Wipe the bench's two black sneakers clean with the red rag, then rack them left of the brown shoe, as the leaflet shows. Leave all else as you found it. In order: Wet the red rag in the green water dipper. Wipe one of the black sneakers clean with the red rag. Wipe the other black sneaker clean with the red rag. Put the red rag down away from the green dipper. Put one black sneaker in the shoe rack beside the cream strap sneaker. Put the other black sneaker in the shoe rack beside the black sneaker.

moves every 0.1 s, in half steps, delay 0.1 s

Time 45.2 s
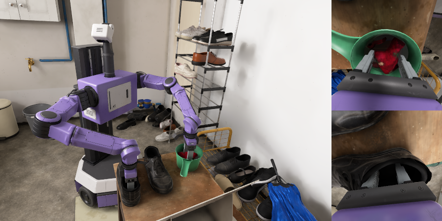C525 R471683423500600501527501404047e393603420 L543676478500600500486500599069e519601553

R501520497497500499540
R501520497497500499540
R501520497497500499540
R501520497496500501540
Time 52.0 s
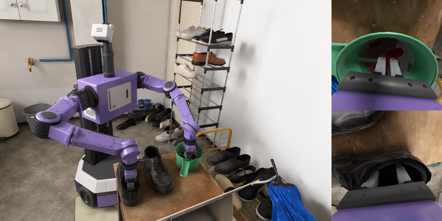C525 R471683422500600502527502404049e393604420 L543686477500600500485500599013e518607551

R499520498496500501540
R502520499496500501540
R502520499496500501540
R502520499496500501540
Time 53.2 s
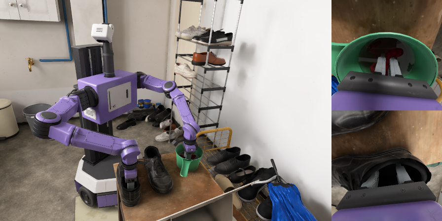C525 R471683422500600502527502404049e393604420 L543686477500600500486500599013e518607551

R499520498496502501540
R499520498496502501540
R499520498496502501540
R502520499496500501540
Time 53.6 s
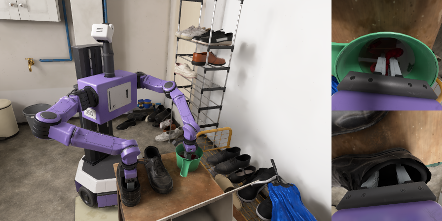C525 R471683422500600502527502404049e393604420 L543686477500600500485500599013e518607551

R502520499496500501540
R502520499496500501540
R502520499496500501540
R499520498496500501540
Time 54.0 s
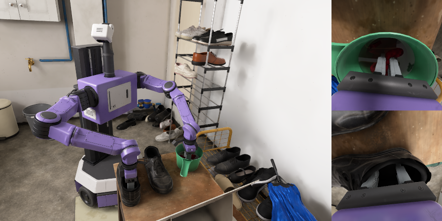C525 R471683422500600502527502404049e393604420 L543686477500600500486500599013e518607551

R499520498496500501540
R502514496496500501540
R506506491496496501540
R508500490496494501540
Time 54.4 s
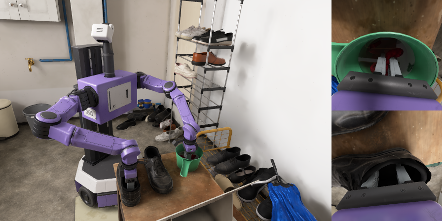C525 R471683422500600502527502404049e393604420 L543686477500600500485500599013e518607551

R508500490497494499540
R503502498497498499522
hold
hold
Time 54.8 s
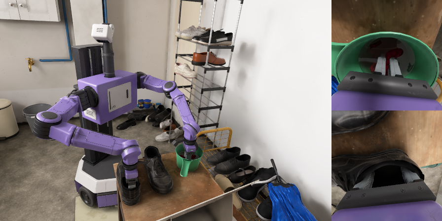C525 R472682422500600501530501404074e394604420 L543686477500600500485500599013e518607551

hold
hold
hold
R504504495
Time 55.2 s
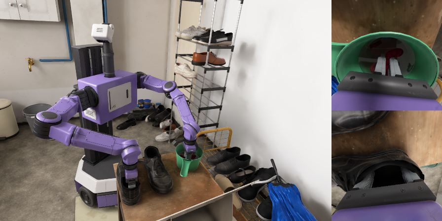C525 R472682422500600501529501404074e394604420 L543686477500600500485500599013e518607551

hold
hold
hold
hold
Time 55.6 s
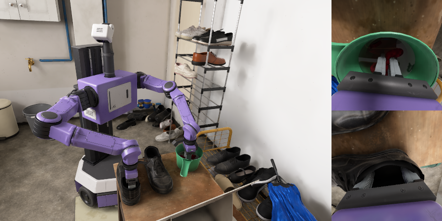C525 R472682421500600501530501404074e394604420 L543686477500600500485500599013e518607551

hold
hold
R502492496 L505486497
R503476498 L505462497e506452513
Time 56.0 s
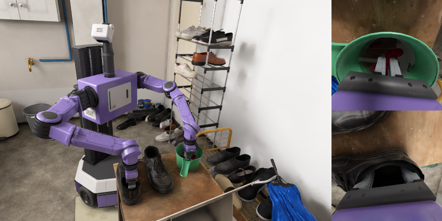C525 R472682421500600501530501404074e394604420 L543686477500600500485500599013e518607551

R502454499 L505426497
R501436502 L503402498
R500428500 L502388499
R502426499 L501384497
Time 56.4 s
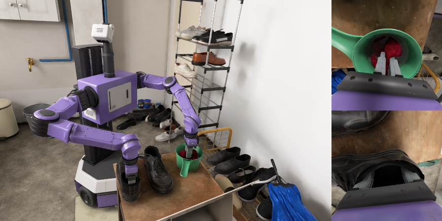C525 R472674421500600500530500404075e392602420 L544673477500600499485501599013e518600553

R502428499 L502382496
R503426501e481484504 L502382496
R503426501 L505382497
R503426501500502500500 L503384498
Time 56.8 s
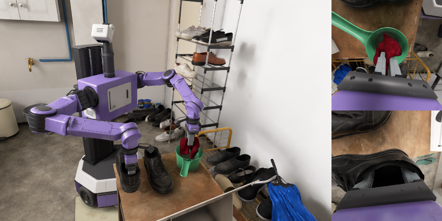C525 R472661421500600500530500404075e391598421 L543652477500600499486501599013e517589554

R505424504500510500500 L505384497
R507422510501522502500 L502392496
R511430519503540501500 L505418497
R513442525503554501500 L505450497
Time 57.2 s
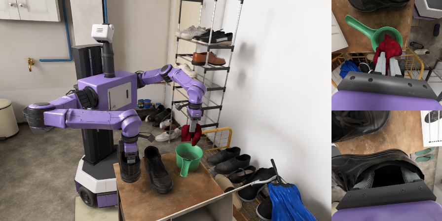C525 R473647422500600499522499402075e390594421 L543631477500600499486500599013e513581553

R513456530503564501500 L505480497
R514464531501568502500
R514466531501568502500
R516468533501568502500e504470509
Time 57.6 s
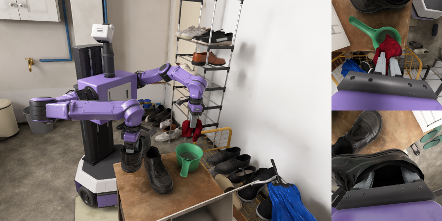C525 R475639427500600499483499401075e392588423 L544627477500600500486500599013e511580552

R514468531503568501500
R514468531503568501500
R514468531502566499500
R516468533500566500500
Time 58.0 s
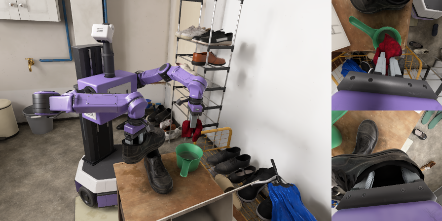C525 R477633433500600499444500417075e395582425 L544627477500600500486500599013e511580552

R516468533502566499500
R514468531503568501500 L501498497
R514468531505566504500 L492486498497498499500
R513468532507566507500e506460523 L479468498493494500500
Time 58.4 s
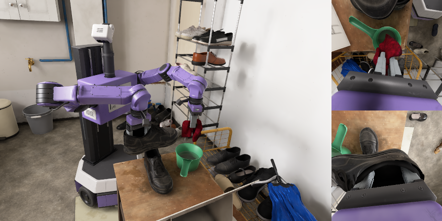C525 R479627439500600499415499447075e398575428 L543627477500600500485500599013e511580552

R511468534512564511500 L460442501488490501500
R511468534516564513500 L443420503484484501500
R510470535519562516500 L429404503480482502500
R511470536519562516500 L425398504477480502500
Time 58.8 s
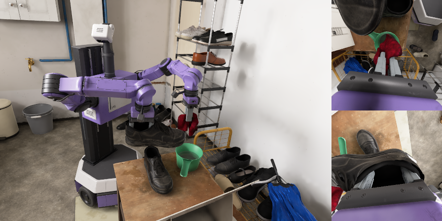C525 R481622444493599508401494485074e402568433 L536616478500600493479507597013e511572559

R512468535520562518500 L425396504477480502500e481430571
R514468534520562518500 L425394504477478502500e475434566
R514468534520562518500 L423394502478478503500
R514470534519562516500 L425394504478478503500
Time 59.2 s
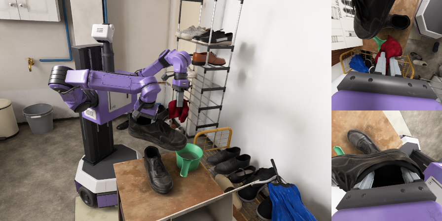C525 R483616451487597523404482521074e408562438 L522598479502598479467521592012e509562569

R514470534519562516500 L425394504477478502500
R516468533519562516500e486482512 L425394504477478502500
R516468533520562518500 L425394504477478502500
R517468535520562518500 L426394505477480502500
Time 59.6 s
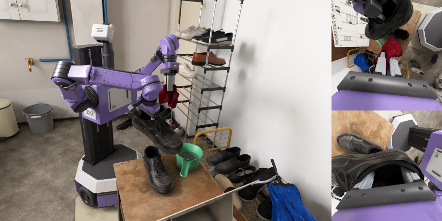C525 R485611457488592538422468553075e410559442 L508579480505594466455532583012e504554576

R518468534520562518500 L426394505477480502500
R517468532519560516500 L427396504477480502500
R515472526516550513500 L436410503480482502500
R513480518511538509500 L452434501484486501500
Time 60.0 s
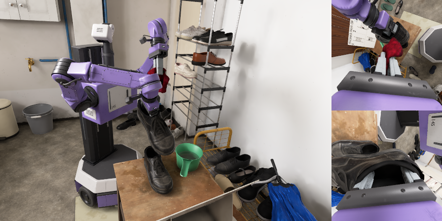C525 R487605463495585552451452573075e409557444 L495560481509589454446543572012e498548580

R508488509506522505500 L474462501
hold
hold
R503500498 L503502498500498500500
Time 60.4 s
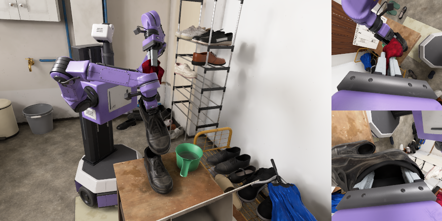C525 R488603465499582557463447576075e408555444 L490553481511586450442546568012e493545581

hold
hold
R502500499499500498500 L502500499
L502500499498498501500
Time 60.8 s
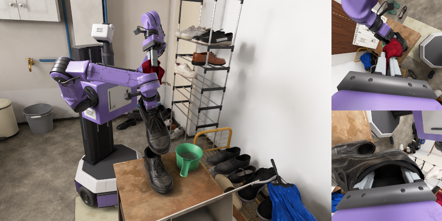C525 R488603465499582557463447576075e408555444 L490553481511586451442546567012e493545581

L502508496
R503500498 L503524493
L503546491
L505566487e514504520
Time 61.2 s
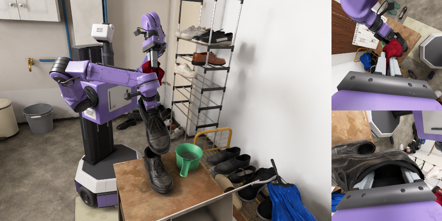C525 R488603465500583556463448576075e408555444 L490556480511586450442546567012e494545581

L506580484e515506519
L505586482
L505588482
L505588482
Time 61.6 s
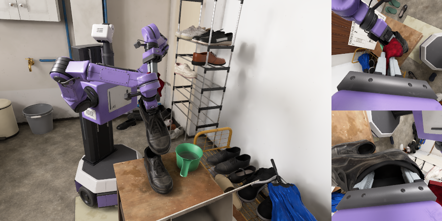C525 R488603465499583556463447576075e408556444 L491569478511586450442546567012e498547583

L506580484
L505566487
L491542494
L468518503
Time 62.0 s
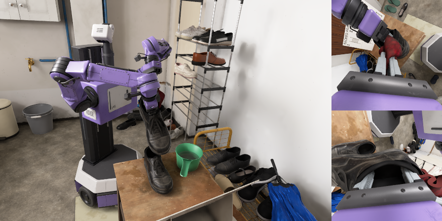C525 R488603465499583556463448576075e408556444 L491582475511586450442546567012e502551582

L441506502
L417508492
L409516478
L414526464
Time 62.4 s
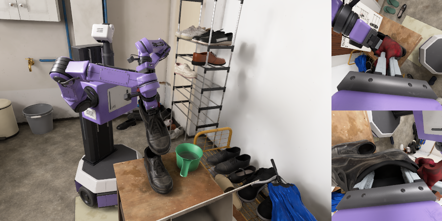C525 R488603465499583556462448576075e408556444 L481583475512586450441546566012e500549582

L450524477
L499514506
L549498532e517496549
L582490538e525500558
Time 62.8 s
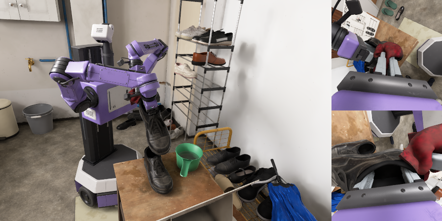C525 R488603465500582557462447576075e408556444 L474587473511586450442546567012e497548577

L590490525
L587500506
L553508500
L504514509
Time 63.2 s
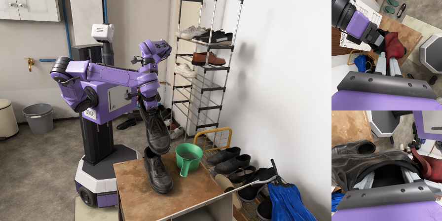C525 R488603465500583556463448577075e408556444 L488585477510586450442546567012e503550584

L452516511
L420518500
L410520479
L417526465
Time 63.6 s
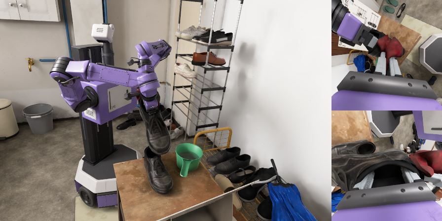C525 R488603465499583556462448576075e408556444 L481588478512586450442546567012e502550585

L452524477
L504518509
L553506534
L583494542
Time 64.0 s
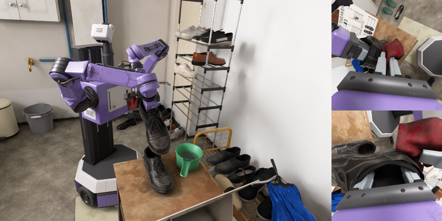C525 R488603465500583556462448576075e408556444 L474591476511586450442546567012e499549580

L591492529e523506550
L587498510
L553508502
L503518508
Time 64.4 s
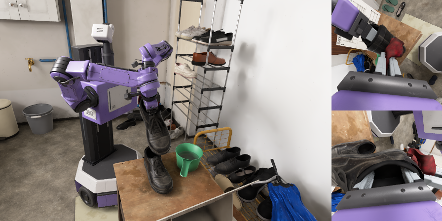C525 R488603465500583556463448577075e408555444 L489590481510586450442546567012e505551588

L454522508
L423524495
L422528476
L440530459
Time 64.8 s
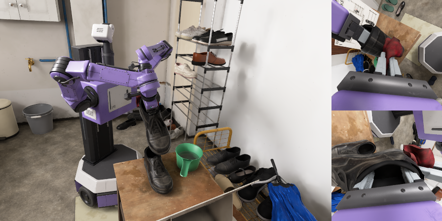C525 R488603465499583556462448577075e408555444 L481593481512586450442546567012e504551588

L467526474
L492514510
L523504537
L559498537
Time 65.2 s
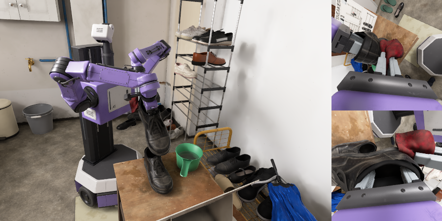C525 R488604465499583556462448577070e408555444 L476596479512586450442546567012e501549583

L582498521
L586502504
R496506498503490493500 L550508499
R488514504507474483500 L493514497497500499500e487490506
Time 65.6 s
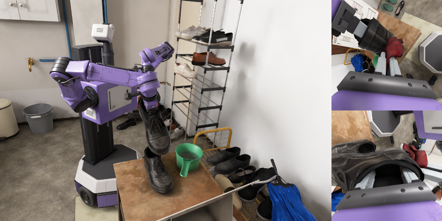C525 R489603465500583556463448577069e408555444 L488596483510586450442546567012e507553590

R479522505511458470500 L444522493496500498500
R475528503513452466500 L423528488493500497500
R478532500514450464500 L428534484
R483534500514452464500 L445536484493502500500
